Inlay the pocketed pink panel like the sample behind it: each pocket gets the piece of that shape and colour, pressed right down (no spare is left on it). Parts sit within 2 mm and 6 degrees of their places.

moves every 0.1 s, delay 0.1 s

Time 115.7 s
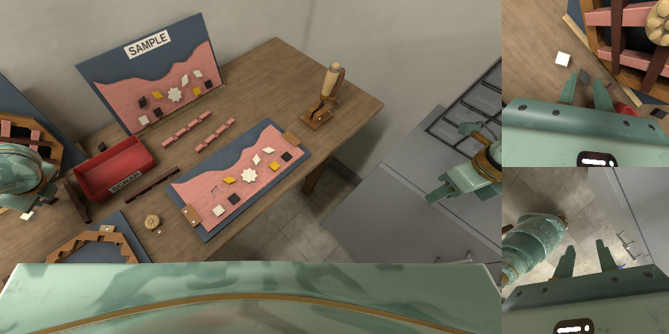C560 R606621299500600499595501530038e637538239 L362637304451587510520501598030e362546247 E500560

L496511500501500500500e501501505
L495513501
L497513501
L497511500
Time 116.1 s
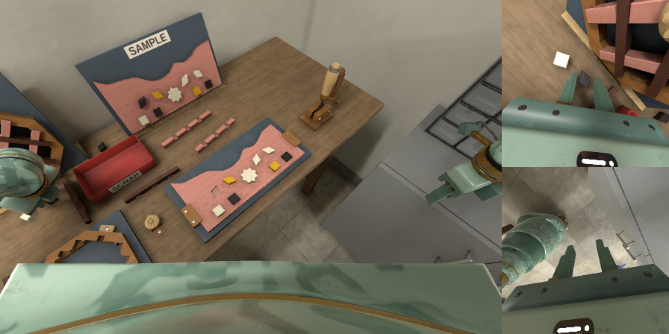C560 R606621299500600499595501530038e637538239 L361641304451586511520500598030e363547249 E500560

L498507500
L499503500
hold
hold
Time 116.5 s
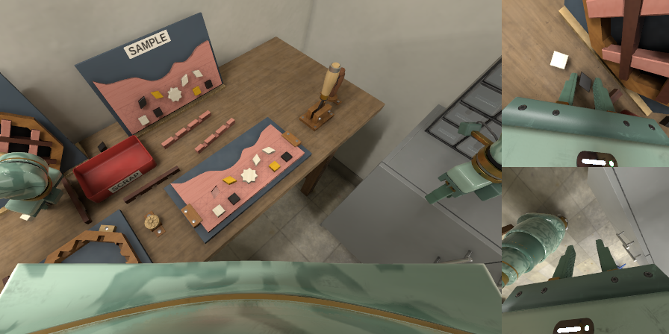C560 R606621299500600499595501530038e637538239 L360644304451586511520500598030e363548250 E500560

L500500500500499499470
hold
L501500500
hold
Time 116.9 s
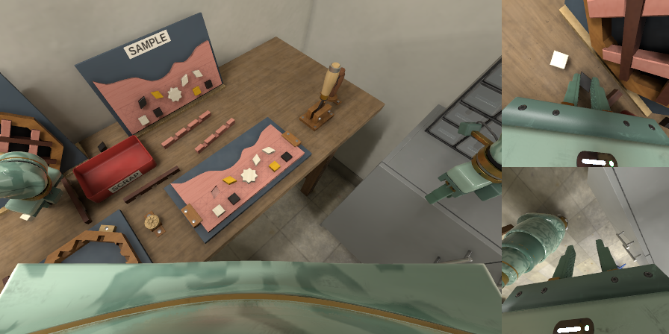C560 R606621299500600499595501530038e637538239 L360644304451587510519499598020e363548250 E500560

hold
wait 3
L499491498499500500500
L499483495
L499482481
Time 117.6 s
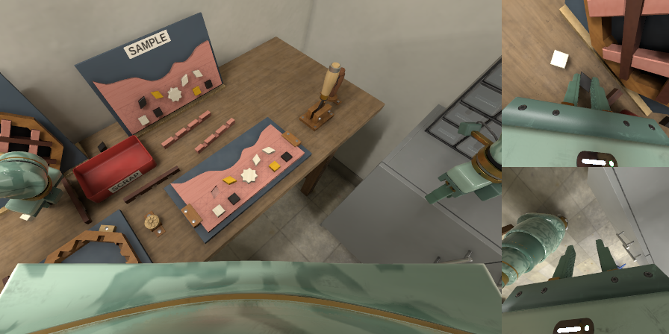C560 R606621299500600499595501530038e637538239 L360643304451587510520500598020e363548250 E500560

L498488466500500501500
L498495454
L498500452500500500500
L498509463
